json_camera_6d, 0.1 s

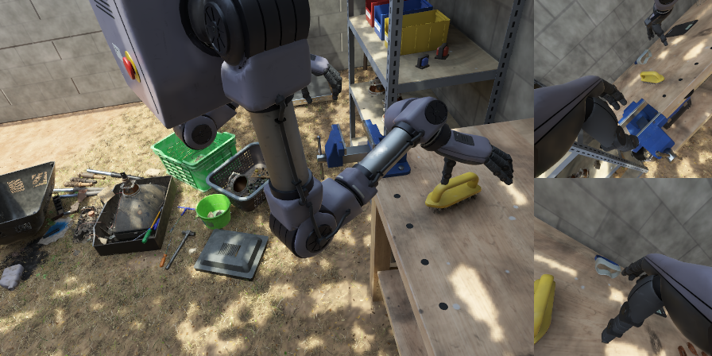R 459 -5 827, 40 74 54, 89 -18 -42, 96, tips 15 -12 123, 26 105 124, 5 106 125, -16 106 122, -40 102 103. L 159 -235 1076, 33 75 57, -92 10 39, 61, tips 15 -9 125, 24 -85 126, 5 -84 125, -14 -85 122, -35 -82 111. Base. Camera 1673, -16 -76 -63
{"right": {"position": [0.459, -0.005, 0.827], "rotation": [0.213, -0.648, 0.731, 0.890, -0.181, -0.420], "gripper": 0.096, "thumb": [0.015, -0.012, 0.123], "index": [0.026, 0.105, 0.124], "middle": [0.005, 0.106, 0.125], "ring": [-0.016, 0.106, 0.122], "little": [-0.040, 0.102, 0.103]}, "left": {"position": [0.159, -0.235, 1.076], "rotation": [-0.232, 0.653, -0.721, -0.916, 0.103, 0.389], "gripper": 0.061, "thumb": [0.015, -0.009, 0.125], "index": [0.024, -0.085, 0.126], "middle": [0.005, -0.084, 0.125], "ring": [-0.014, -0.085, 0.122], "little": [-0.035, -0.082, 0.111]}, "base": [0.000, 0.000, 0.000]}

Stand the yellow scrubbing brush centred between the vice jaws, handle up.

{"right": {"position": [0.459, -0.006, 0.827], "rotation": [0.213, -0.648, 0.731, 0.890, -0.181, -0.419], "gripper": 0.096, "thumb": [0.015, -0.012, 0.123], "index": [0.026, 0.105, 0.124], "middle": [0.005, 0.106, 0.125], "ring": [-0.016, 0.106, 0.122], "little": [-0.040, 0.102, 0.103]}, "left": {"position": [0.159, -0.235, 1.076], "rotation": [-0.232, 0.653, -0.721, -0.916, 0.103, 0.389], "gripper": 0.061, "thumb": [0.015, -0.009, 0.125], "index": [0.024, -0.084, 0.125], "middle": [0.005, -0.085, 0.125], "ring": [-0.014, -0.084, 0.122], "little": [-0.036, -0.085, 0.110]}, "base": [0.000, 0.002, -0.011]}
